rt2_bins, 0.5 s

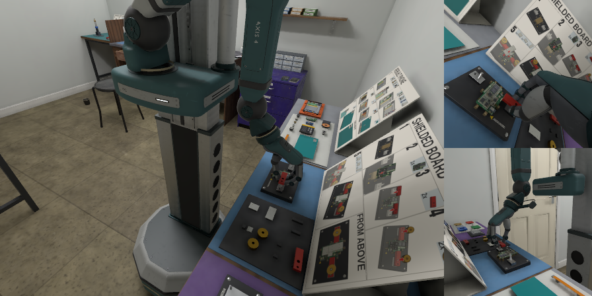R 39 428 54, 0 3 -100, -1 100 3, 11, tips 14 34 124, 21 59 125, 4 60 125. Base. Camera 538 463 483, -73 -35 -58, -46 89 4

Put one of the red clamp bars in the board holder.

0 129 128 126 128 128 128 255 129 127 128 128 128 128 128 128 128 128 128 128
